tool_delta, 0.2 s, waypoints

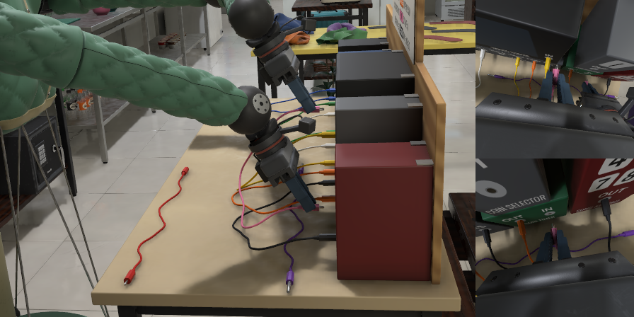R 98 497 1178, 49 87 -7, -15 0 -99, 11. L 118 348 1322, 50 86 -7, -14 0 -99, 11. Base. Camera 567, -2 32 95, 100 7 0

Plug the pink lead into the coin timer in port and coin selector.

R500501512501501500489 L504502507499500501489 B500500500
